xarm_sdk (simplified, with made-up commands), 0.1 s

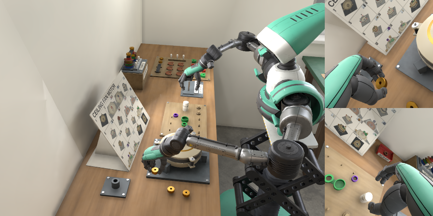R 442 -209 151, 0 1 -100, 100 1 0, 51, tips 15 14 124, 23 80 125, 6 80 125, -10 40 66, -22 39 60. L 552 369 92, -1 1 -100, -90 43 1, 20, tips 15 -29 124, 24 -63 125, 6 -63 125, -10 -40 58, -22 -40 53. Base. Camera 455 1283 926, 7 -85 -52, -99 -10 3
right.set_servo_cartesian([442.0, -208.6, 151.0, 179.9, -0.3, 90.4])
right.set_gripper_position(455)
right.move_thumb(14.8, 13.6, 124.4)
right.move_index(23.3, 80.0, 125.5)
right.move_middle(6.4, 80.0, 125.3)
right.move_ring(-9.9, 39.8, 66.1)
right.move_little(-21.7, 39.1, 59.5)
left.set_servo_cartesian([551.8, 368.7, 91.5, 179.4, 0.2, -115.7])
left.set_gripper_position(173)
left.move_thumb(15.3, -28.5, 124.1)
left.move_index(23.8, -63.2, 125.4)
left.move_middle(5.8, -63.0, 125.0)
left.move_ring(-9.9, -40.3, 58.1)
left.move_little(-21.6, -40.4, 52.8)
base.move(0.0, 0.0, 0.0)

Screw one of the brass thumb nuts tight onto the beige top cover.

right.set_servo_cartesian([442.3, -208.9, 150.8, 179.9, -0.4, 90.4])
right.set_gripper_position(454)
right.move_thumb(14.8, 14.1, 124.4)
right.move_index(23.3, 79.6, 125.5)
right.move_middle(6.3, 79.3, 125.4)
right.move_ring(-9.9, 39.8, 65.8)
right.move_little(-21.6, 39.1, 59.1)
left.set_servo_cartesian([552.9, 357.9, 115.0, 179.7, 0.0, -93.9])
left.set_gripper_position(39)
left.move_thumb(17.0, -46.0, 119.1)
left.move_index(22.3, -53.9, 122.6)
left.move_middle(5.7, -55.3, 122.2)
left.move_ring(-9.9, -40.8, 57.2)
left.move_little(-21.3, -40.7, 52.1)
base.move(0.0, -0.1, 0.0)
